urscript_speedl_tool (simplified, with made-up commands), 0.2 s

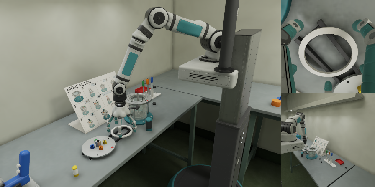R -131 633 1018, 0 100 0, -63 0 -77, 142, tips 0 -79 147, 75 -24 147, 47 64 147, -46 64 147, -75 -24 147. Base. Camera 673, -1 38 92, 100 4 0

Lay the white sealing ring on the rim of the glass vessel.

speedl(in_tool([-0.010, 0.018, 0.045, 0.00, 0.00, 0.00]), a=5)
rq_move(26)
set_thumb([0.000, 0.000, 0.000])
set_index([0.000, 0.000, 0.000])
set_middle([0.000, 0.000, 0.000])
set_ring([0.000, 0.000, 0.000])
set_little([0.000, 0.000, 0.000])
set_base([0.000, 0.000, 0.00])
